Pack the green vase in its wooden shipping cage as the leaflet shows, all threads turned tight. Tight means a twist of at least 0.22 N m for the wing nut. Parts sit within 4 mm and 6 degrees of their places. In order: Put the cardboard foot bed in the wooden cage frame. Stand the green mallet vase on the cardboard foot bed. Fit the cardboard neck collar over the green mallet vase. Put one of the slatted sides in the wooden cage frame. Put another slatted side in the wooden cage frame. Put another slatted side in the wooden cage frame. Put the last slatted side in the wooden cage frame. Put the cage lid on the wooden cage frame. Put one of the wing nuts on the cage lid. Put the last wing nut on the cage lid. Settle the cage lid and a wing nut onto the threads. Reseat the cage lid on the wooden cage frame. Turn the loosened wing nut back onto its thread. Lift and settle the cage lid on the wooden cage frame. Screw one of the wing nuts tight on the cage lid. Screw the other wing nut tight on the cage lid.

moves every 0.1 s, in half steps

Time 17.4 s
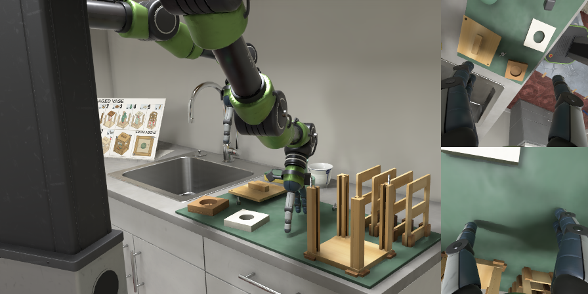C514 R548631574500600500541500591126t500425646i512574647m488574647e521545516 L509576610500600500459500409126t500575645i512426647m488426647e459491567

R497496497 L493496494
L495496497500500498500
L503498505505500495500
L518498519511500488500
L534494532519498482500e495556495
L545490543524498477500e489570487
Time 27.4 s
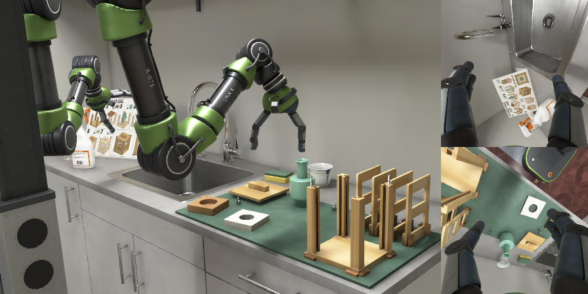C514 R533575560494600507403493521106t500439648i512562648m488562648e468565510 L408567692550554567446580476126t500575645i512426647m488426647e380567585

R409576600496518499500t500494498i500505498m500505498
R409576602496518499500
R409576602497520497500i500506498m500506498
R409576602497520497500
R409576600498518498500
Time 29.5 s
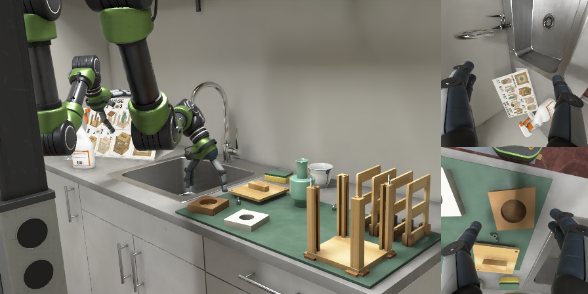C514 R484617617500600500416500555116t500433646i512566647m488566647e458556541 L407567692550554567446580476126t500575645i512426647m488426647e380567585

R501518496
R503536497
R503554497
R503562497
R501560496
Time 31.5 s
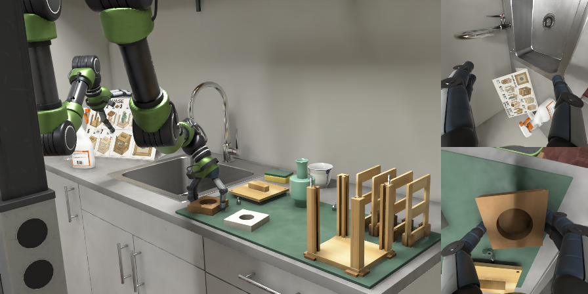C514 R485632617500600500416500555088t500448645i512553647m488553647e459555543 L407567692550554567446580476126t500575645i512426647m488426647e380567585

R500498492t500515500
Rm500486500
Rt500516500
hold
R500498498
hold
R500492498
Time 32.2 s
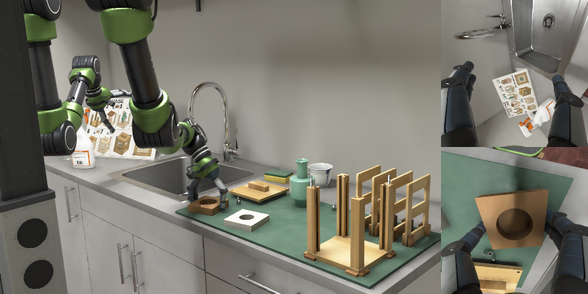C514 R485632616500600500416500555089t500447645i512553647m488553647e459555543 L407567692550554567446580476126t500575645i512426647m488426647e380567585

R501486496
R504468491
R512450484
R528430467500502500500
R547418449
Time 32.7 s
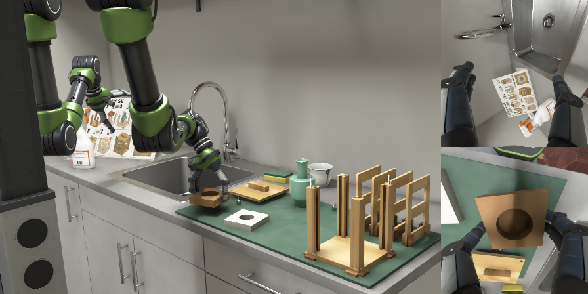C514 R488623613500600500417500555089t500447645i512553647m488553647e459557539 L407567692551554567446580476126t500575645i512426647m488426647e380567585

R566416429500504500500
R579418414500504502500
R589420406500506500500
R593424400498506500500
R593426400498506500500
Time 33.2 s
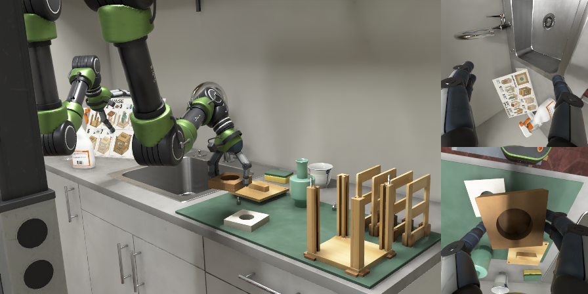C514 R505606595500600501418499558089t500447645i512553647m488553647e462562526 L408567692551554567446580476126t500575645i512426647m488426647e380567585

R593428398498506500500
R595432399500506500500
R596436397498506500500
R598440395498506498500
R598442393498506498500
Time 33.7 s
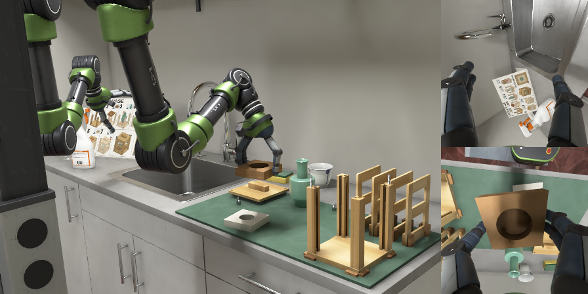C514 R526592574499600500421499561089t500447645i512553647m488553647e466564517 L408567692551554567446580476126t500575645i512426647m488426647e380567585

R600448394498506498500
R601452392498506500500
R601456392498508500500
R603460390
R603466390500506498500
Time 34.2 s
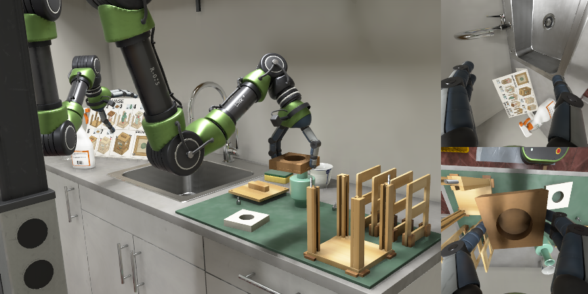C514 R547582551499600500424499565089t500447645i512553647m488553647e472564514 L408567692551554567446580476126t500575645i512426647m488426647e380567585

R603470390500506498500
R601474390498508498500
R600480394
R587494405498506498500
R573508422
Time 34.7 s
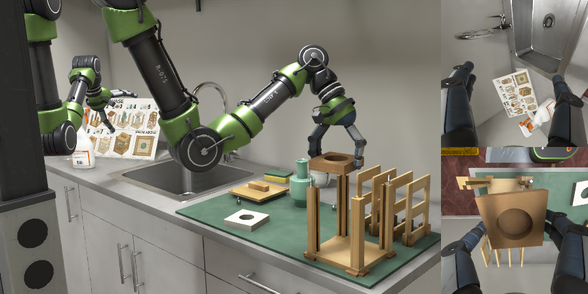C514 R568579529499600500427499568089t500447645i512553647m488553647e484561511 L408567692551554567446580476126t500575645i512426647m488426647e380567585

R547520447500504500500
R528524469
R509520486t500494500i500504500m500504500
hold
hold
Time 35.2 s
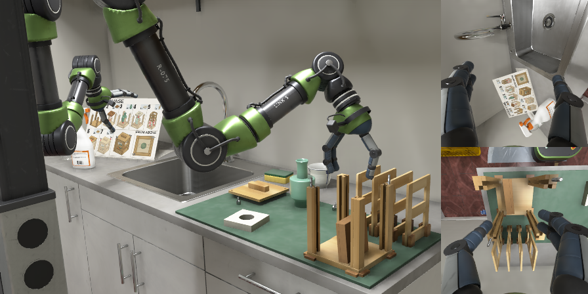C514 R574582523499600500428499569080t500451646i512548647m488548647e486560509 L408567692550554567446580476126t500575645i512426647m488426647e380567585

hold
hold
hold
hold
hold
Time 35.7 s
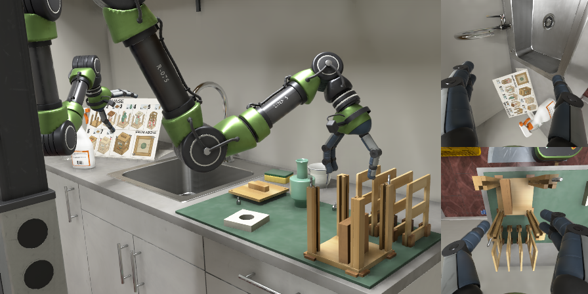C514 R574582523499600500428499569085t500449646i512550647m488550647e486560509 L408567692550554567446580476126t500575645i512426647m488426647e380567585

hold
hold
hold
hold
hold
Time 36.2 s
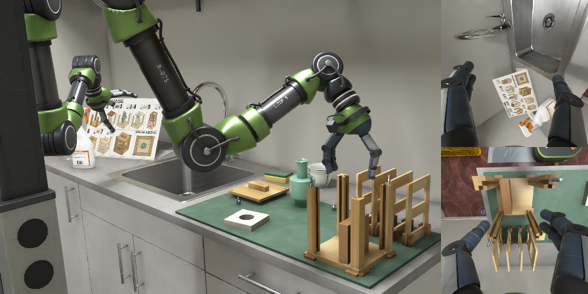C514 R574582523499600500428499569085t500449646i512550647m488550647e486560509 L408567692550554567446580476126t500575645i512426647m488426647e380567585

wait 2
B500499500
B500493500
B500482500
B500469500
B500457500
